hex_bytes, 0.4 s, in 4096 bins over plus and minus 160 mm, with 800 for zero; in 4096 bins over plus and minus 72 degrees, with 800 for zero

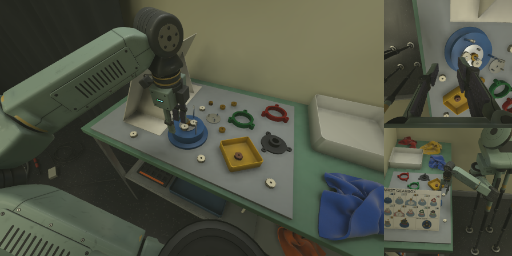R -50 316 339, 4 99 10, 44 -11 89, 38. Base. Head 18 45. Camera 458, 0 71 71, 100 0 0

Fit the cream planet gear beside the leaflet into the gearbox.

D686C19498047FF749AFE800800800800800
